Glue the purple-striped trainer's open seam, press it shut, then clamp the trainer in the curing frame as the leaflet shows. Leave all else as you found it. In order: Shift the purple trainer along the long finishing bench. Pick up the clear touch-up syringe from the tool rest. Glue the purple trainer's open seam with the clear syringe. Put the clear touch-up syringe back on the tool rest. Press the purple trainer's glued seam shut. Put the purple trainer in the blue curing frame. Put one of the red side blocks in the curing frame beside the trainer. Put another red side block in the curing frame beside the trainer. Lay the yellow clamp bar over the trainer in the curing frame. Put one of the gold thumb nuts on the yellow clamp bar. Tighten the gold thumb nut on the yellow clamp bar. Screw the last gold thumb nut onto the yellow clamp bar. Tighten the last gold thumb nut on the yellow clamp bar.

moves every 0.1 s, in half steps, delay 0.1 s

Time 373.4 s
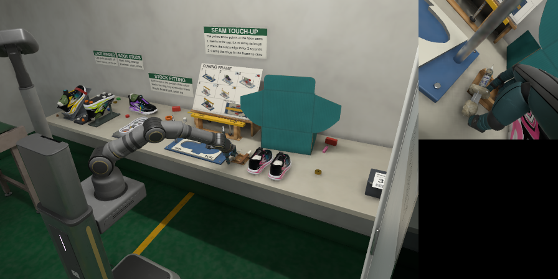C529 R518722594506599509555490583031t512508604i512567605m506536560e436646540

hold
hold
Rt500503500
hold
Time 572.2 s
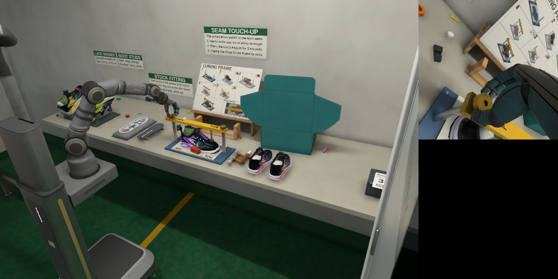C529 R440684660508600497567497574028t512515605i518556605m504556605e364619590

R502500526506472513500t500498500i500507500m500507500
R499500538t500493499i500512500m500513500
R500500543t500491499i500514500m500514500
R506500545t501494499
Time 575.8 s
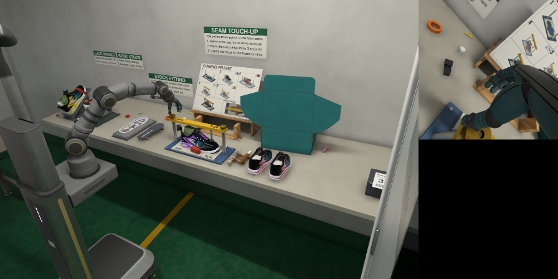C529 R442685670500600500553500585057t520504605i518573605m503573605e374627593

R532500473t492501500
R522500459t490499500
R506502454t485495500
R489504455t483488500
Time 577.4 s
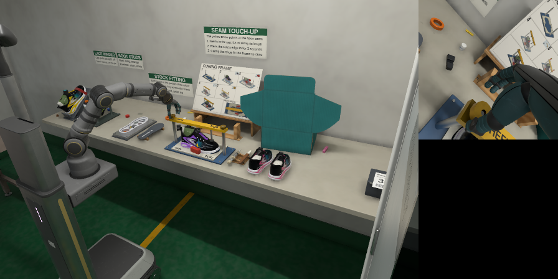C529 R440685664500600500553500585059t512501604i518573605m503573605e373624588

R510500535t501507500
R525500531t500508500
R535500516t499509500
R542500499t496508500
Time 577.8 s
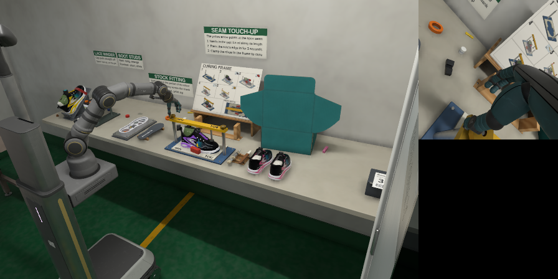C529 R441685669500600500553500585058t516502604i518573605m503573605e374626592

R537500481t494506500
R529500467t492502500
R513502458t490497500
R495504456t490491500
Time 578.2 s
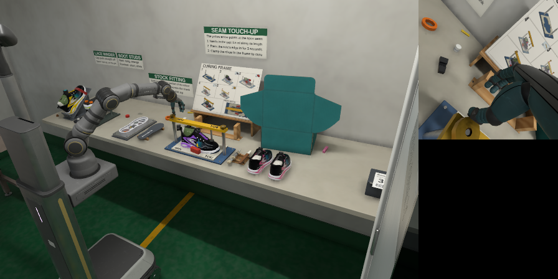C529 R446685668500600500553500585042t517519604i518573605m503573605e377629593

R478504464t492485500
R463504480t497480500
R460502500t502482500
R463500519t505487500
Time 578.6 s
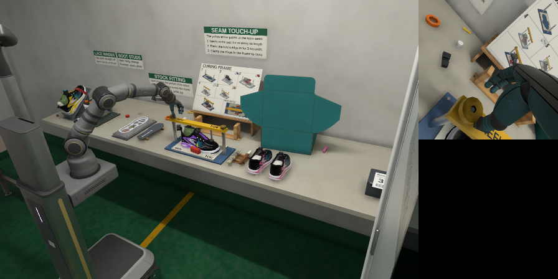C529 R444685663500600500553500585054t504507603i518573605m503573605e375626589

R477500531t508493500
R493500536t507498500
R510500535t506502501
R526500527t504504501
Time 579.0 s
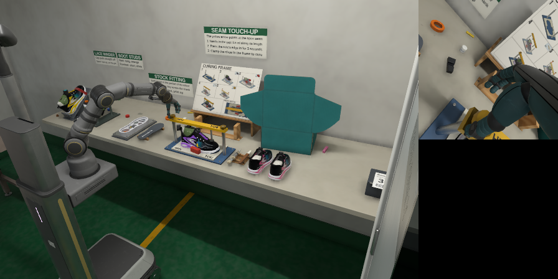C529 R440685667500600500553500585064t512496603i518573605m503573605e373624590

R534500513t501506501
R539500499t498509501
R537500481t495510500
R529502467t493509500
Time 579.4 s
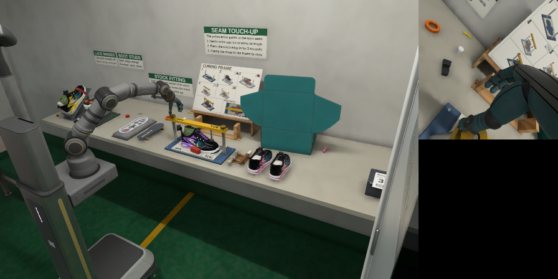C529 R444685670499600500553500585061t523500604i518573605m503573605e376628593

R517502456t490506500
R502504453t486500501
R486504460t484492501
R475506469t481484501
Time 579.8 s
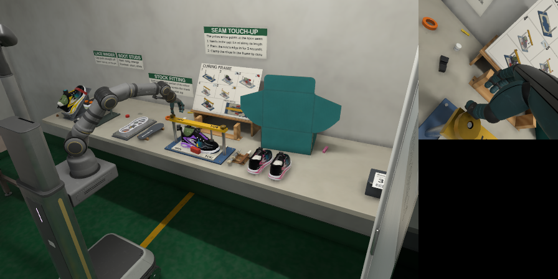C529 R445685667500600500554500584038t527523602i518573605m503573605e376627591

R471506483t479475501
R474506495t478469500
R487508508t476466498
R505506522t476474495
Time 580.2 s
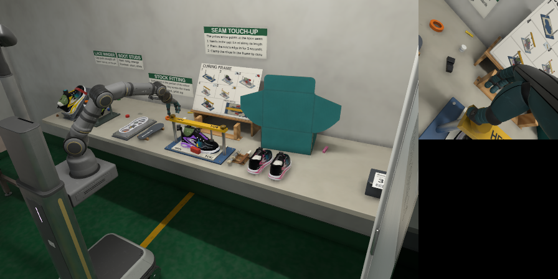C529 R440684666500600500554500584045t520515604i518573605m503573605e372624589

R508502527t483488495
Rt492497497
R503500509t498503500
Rt501508502
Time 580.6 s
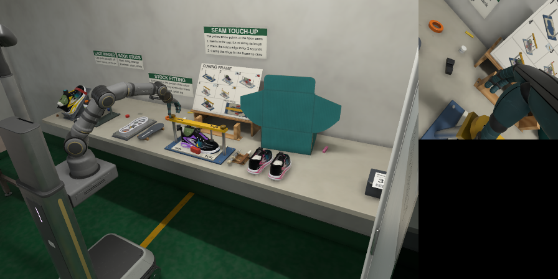C529 R440685668500600500553500585074t498487599i518573605m503573605e373625591

Rt503511503
Rt505514503
R504500508t505514502
R515500510t503514502
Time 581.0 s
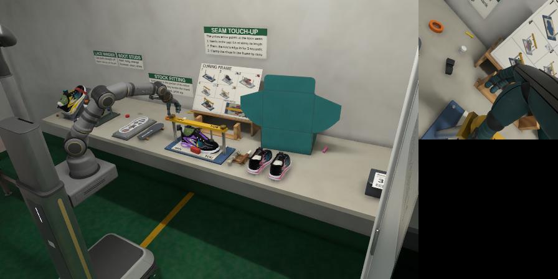C529 R440685668500600500553500585070t505491602i518573605m503573605e373625591

R528502512t500512501
R538502504t497510500
R543502490t494508500
R537502474
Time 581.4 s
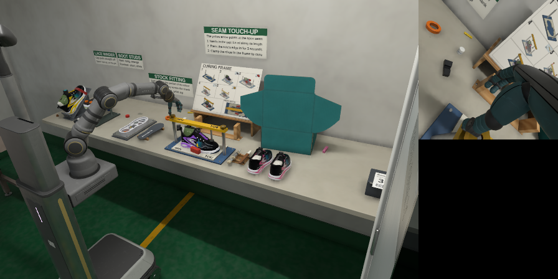C529 R443685671499600500553500585059t519501603i518573605m503573605e375627593

R528504458t488504500
R510504452t486498499
R492506454t485491499
R473506468t489483500
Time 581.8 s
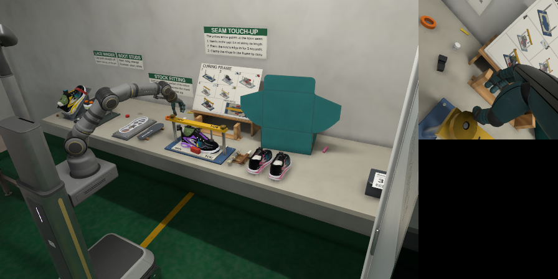C529 R447685667500600500554500584040t515521603i518573605m503573605e376628592

R461504486t496483500
R462502506t501487500
R468500522t505493500
R483500532t507498501
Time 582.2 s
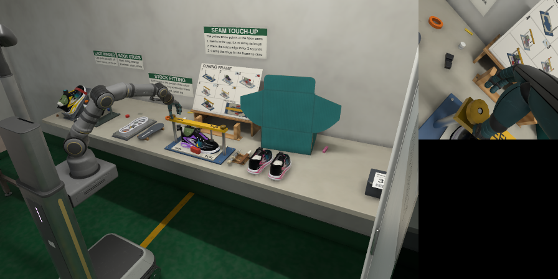C529 R441685663500600500553500585060t502501602i518573605m503573605e373624588

R499500538t509502501
R517500533t508506501
R530500527t506508500
R539500509t502508500
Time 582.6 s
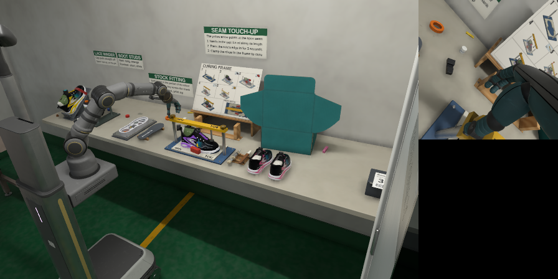C529 R441685669500600500553500585062t515499603i518573605m503573605e373625591

R542502492t497506500
R542502473t494505500
R536502457t493503500
R501504451t491498500
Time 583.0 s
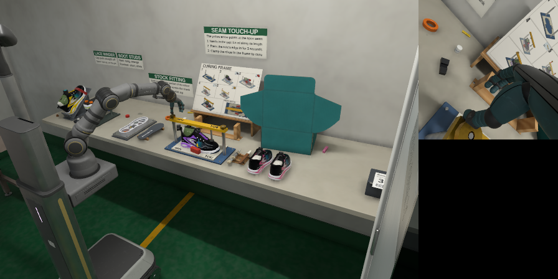C529 R446685669500600500553500585048t523512603i518573605m503573605e377629593

R461506450t489492501
R439506455t488485501
R441506459499494502500t494476502
R458506470499466502500t503470503e501494458
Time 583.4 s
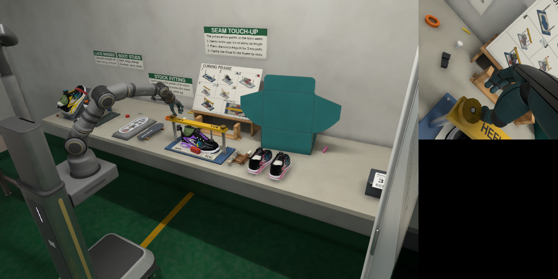C529 R443685662500600500553500585038t502523601i518573605m503573605e373625589

R480500487500434500500t508480501
R499500494500404500500t506497501
R504498498502392501500t505504501
R503498499502388501500t503507501
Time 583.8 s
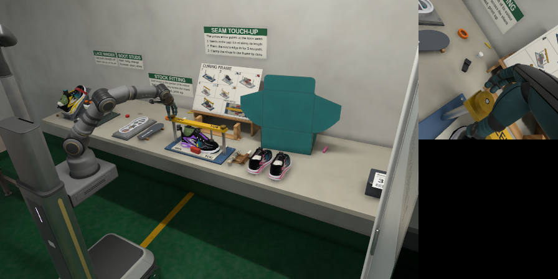C529 R439685659500600499519501598062t510499604i518573605m503573605e376626582

R503500499502390501500
R501502498500418500500
Rt501501500
hold
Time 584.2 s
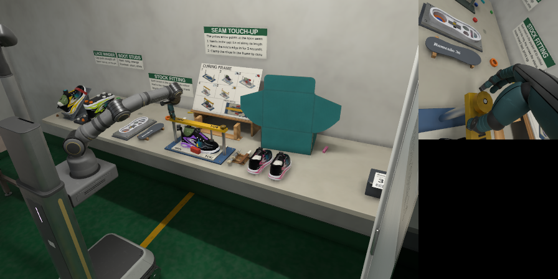C529 R439685659500600500467500594056t512504604i518573605m503573605e389642588

hold
hold
hold
R500498500500536500500
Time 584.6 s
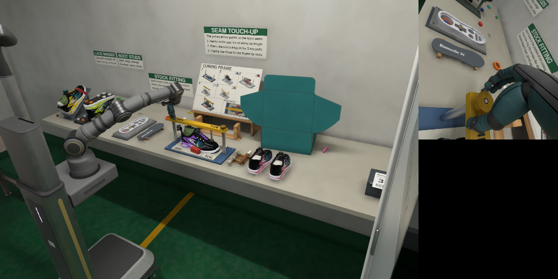C529 R439685659500600500461500592056t513505604i518573605m503573605e389644590

R500498500500570500500
R500498500500602500500
R498500499500610500500
R500500500500614500500
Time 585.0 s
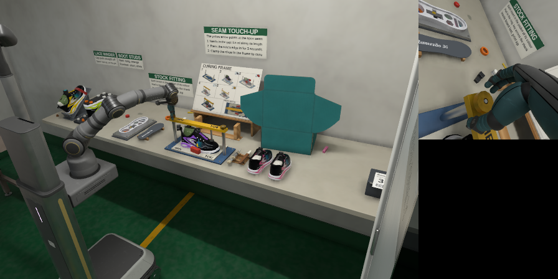C529 R439685659500600499497501600056t513505604i518573605m503573605e385635584

R502500501500606500500
R508498510503578499500
R512498522
R508498534
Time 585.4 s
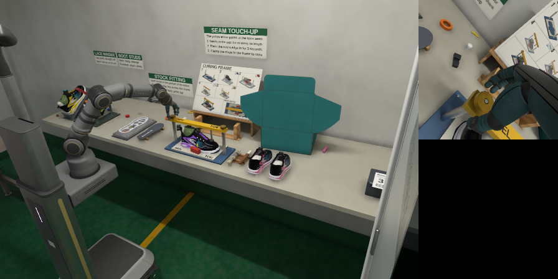C529 R439685660500600500550500587056t513505604i518573605m503573605e372623585

R500500543
R499500545
R506500542
R520500535
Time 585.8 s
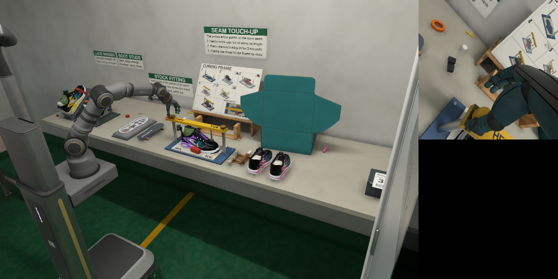C529 R440685666500600500553500585060t513501604i518573605m503573605e372624589

R531500525t499506501
R539500507t497507501
R540500490t494507501
R533502472t491506500
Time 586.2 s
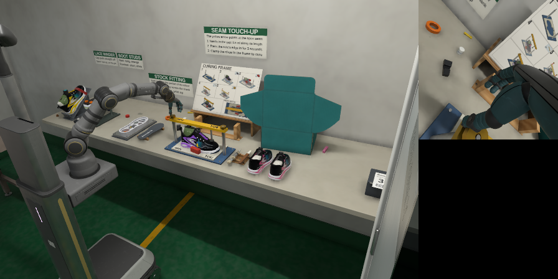C529 R443685670499600500553500585057t519503605i518573605m503573605e376628593

R524502461
R505504456t487496499
R487504458t488489499
R469504470t492483499
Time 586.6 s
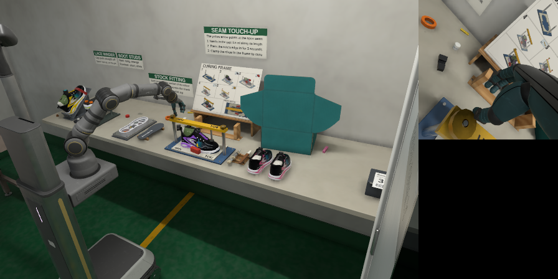C529 R447685667500600500553500585040t513520604i518573605m503573605e377628591

R460502488t499482500
R463500509t503485500
R469500525t506490500
R485500533t507495500
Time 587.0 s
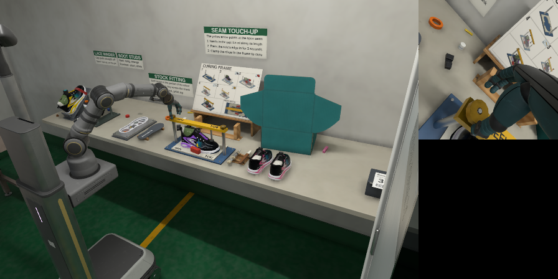C529 R441685664500600500553500585061t505500603i518573605m503573605e373624588

R500500536t508500500
R518500531t506503501
R531500523t504506501
R538500508t501508501
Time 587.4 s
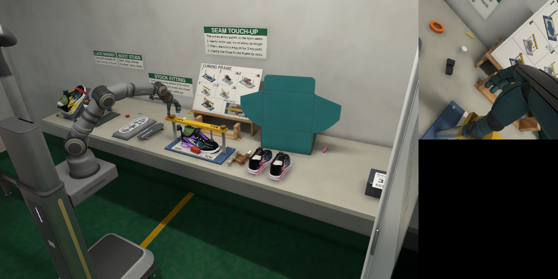C529 R441685669500600500553500585066t515495604i518573605m503573605e374626591

R539502492t497510500
R534500474t494511500
R527500463t492511500
R513502458t487510501
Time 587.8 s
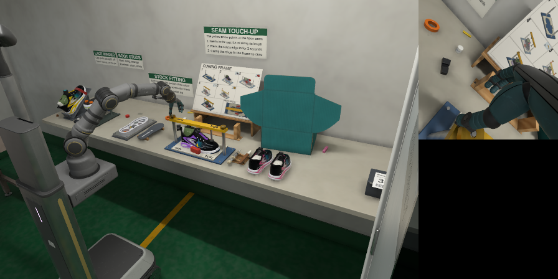C529 R444685669499600501553500585060t529501603i518573605m503573605e376629593

R499502458t483509501
R485502461498498499500t479506502
R475502465t476501501
R475502465t475496501
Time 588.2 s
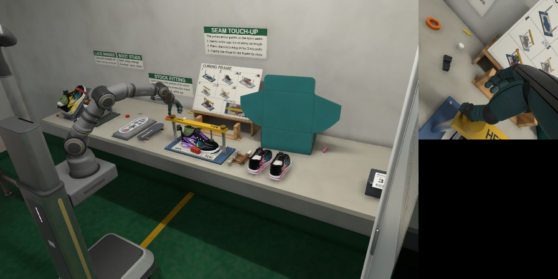C529 R442685665500600501554500584046t530515603i518573605m503573605e374626589

R481502463500492500500t475492500
R489500473500462500500t476496498e518508462
R492500487500428500500t493497499
R499498494500400500500t505497501
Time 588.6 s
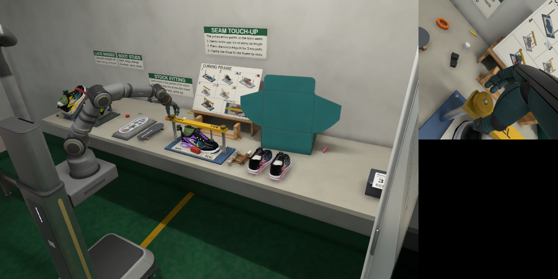C529 R439686659500600500545500589053t502508603i518573605m503573605e371622585

R501498498500390500500t511497501
R503498499502388501500
R502500501500392500500t505499500
R501502498502422501500t502500500
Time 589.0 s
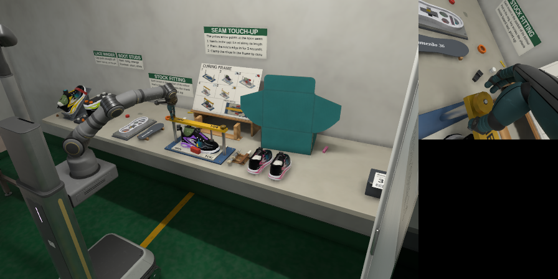C529 R439685659500600500486500599056t511505604i518573605m503573605e384634583

hold
hold
hold
hold
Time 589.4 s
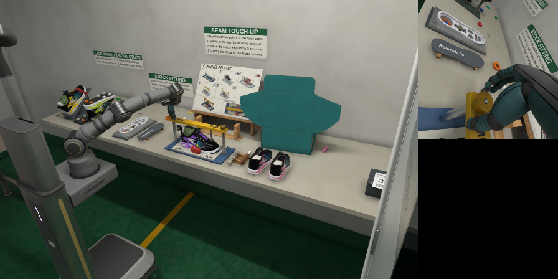C529 R439685659500600501461499592056t512505604i518573605m503573605e390644589

Rt500504500i500497500m500497500
Rt500506500i500495500m500495500
Ri500495500m500495500
Rt500505500i500495500m500495500
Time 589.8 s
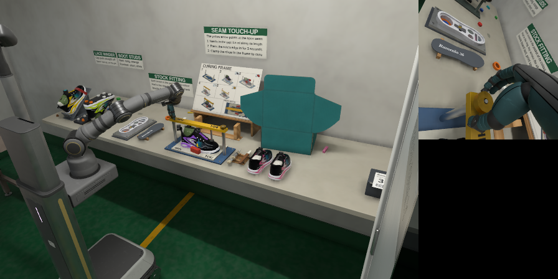C529 R439686659500600500461500592051t512507604i518571605m503571605e390644589

Rt500505500i500495500m500495500
Ri500495500m500495500
Rt500504500i500495500m500495500
Rt500504500i500495500m500495500
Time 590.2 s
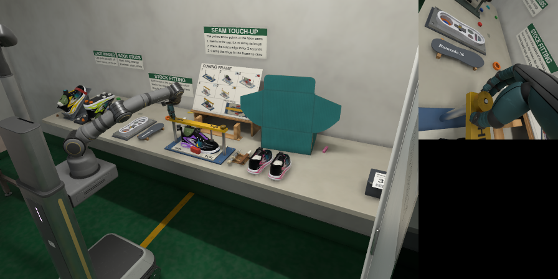C529 R439685659500600500461500592038t512513604i518564605m503564605e390644589

Rt500504500i500495500m500495500
Rt500504500i500495500m500494500
Rt500504500i500495500m500494500
Rt500504500i500495500m500494500
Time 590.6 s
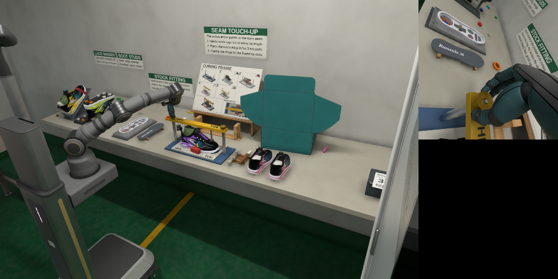C529 R439685659500600500461500592029t513517604i518559605m504559606e390644589

Rt500499500i500499500m500499500
Rt501513498i499492498m500495498
Rt503526492i499483494m500491496
Rt504535485i499477490m500487494
